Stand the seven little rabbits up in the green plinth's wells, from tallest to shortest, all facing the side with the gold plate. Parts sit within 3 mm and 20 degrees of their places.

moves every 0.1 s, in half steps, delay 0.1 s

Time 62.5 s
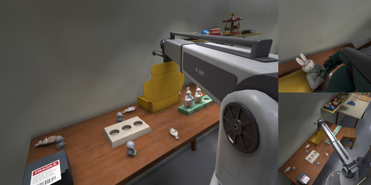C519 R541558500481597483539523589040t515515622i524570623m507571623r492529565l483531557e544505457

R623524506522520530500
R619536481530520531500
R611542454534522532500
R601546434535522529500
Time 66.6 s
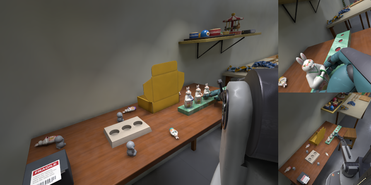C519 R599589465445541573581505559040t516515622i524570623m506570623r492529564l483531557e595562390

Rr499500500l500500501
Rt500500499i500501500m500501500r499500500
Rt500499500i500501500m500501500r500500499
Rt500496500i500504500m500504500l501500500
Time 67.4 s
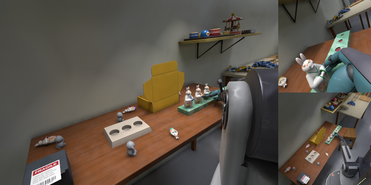C519 R599589465445541573581505559061t516506622i524583623m507583623r492529569l482531560e595562390

Rt500501500r500501503l500501504
R501498497t500503500m500501500r500501503l500501502
R508496488r500501503l500501502
R513494480r500501503l500501502
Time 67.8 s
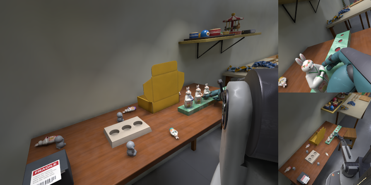C519 R600589465445541573581505559065t515507622i524587623m507587623r492530574l482532565e595562390

R515494477r499501503l500501502
R513494480r499501503l500501505
R508496488l500500504
Rr500500501l500500502
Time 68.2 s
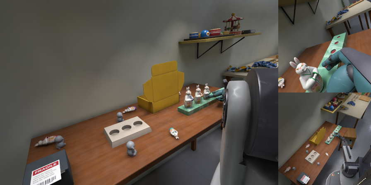C519 R603588460445541573581505559064t515508622i524587623m507587623r491532577l482533569e598561386

Rl500500501
hold
R498494501500498500500t500497500i500503500m500502500
R502482499501496497500t500494500i500506499m500506500
R504462500500492496500t500491500i500509499m500509500
R501438504501488491500t500491500i500509498m500509500
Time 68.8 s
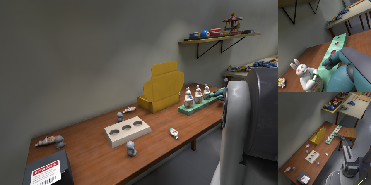C519 R603586460444541572580504560068t515506622i524589623m507589623r491532578l482532570e599560385

R492416507501484487500
R474398510500482485500
R456388513500480485500
R439388515501480487500
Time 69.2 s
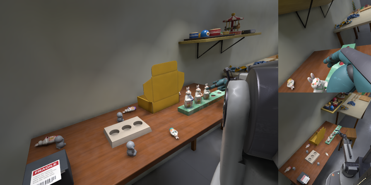C519 R602570461440546566573498568086t515497622i524598621m507598623r491532578l482532570e601545387

R427394516501480487500
R418400515501480487500
R412404515500480485500
R407410515500482485500
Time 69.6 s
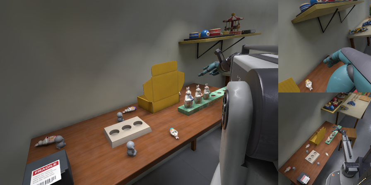C519 R587547464436553556562490578086t515497622i524598621m507598623r491532578l482532570e593525390

R402416513501482487500
R397420511499482487500
R392426508499484486500
R386436506499484486500
